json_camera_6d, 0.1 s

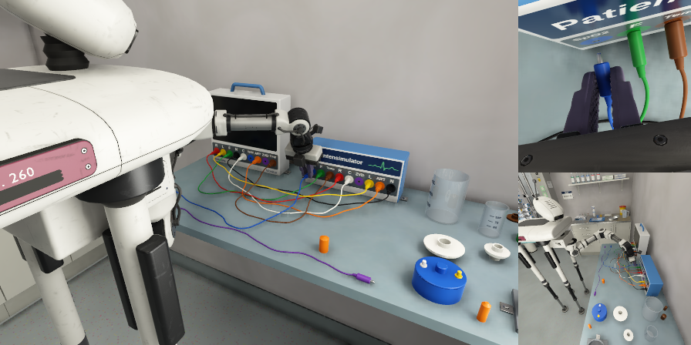R 164 2 1125, 22 68 70, 85 21 -48, 13. Base. Camera 535, -2 -91 -42
{"arm": {"position": [0.164, 0.002, 1.125], "rotation": [0.475, -0.703, 0.529, 0.851, 0.214, -0.480], "gripper": 0.013}, "base": [0.000, 0.000, 0.000]}

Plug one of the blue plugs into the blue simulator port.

{"arm": {"position": [0.166, 0.002, 1.126], "rotation": [0.462, -0.707, 0.535, 0.858, 0.204, -0.470], "gripper": 0.000}, "base": [0.000, 0.000, 0.000]}
